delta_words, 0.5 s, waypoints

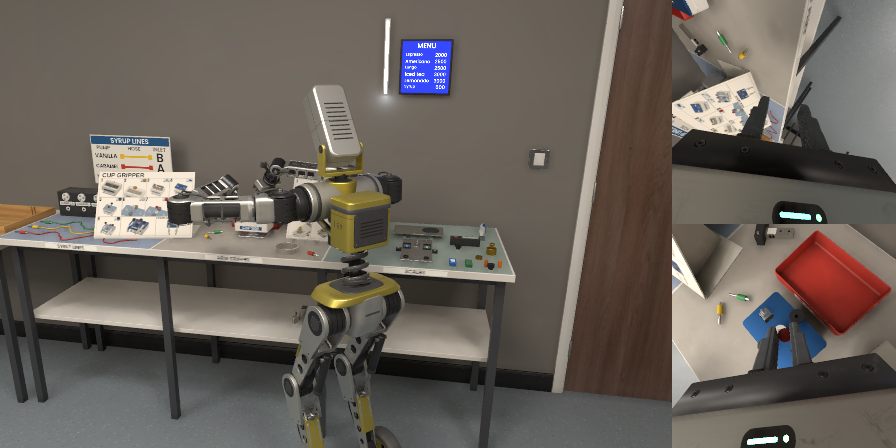R -334 569 2240, -47 78 41, 66 0 75, 17. L -469 565 1923, -44 75 50, -26 42 -87, 39. Base. Camera 1591, 0 29 96, 100 -1 0

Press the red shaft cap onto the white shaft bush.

R left 20 down 29 away 1 tipaway 1 ccw 1 close 17 L right 0 tipaway 0 B500500500
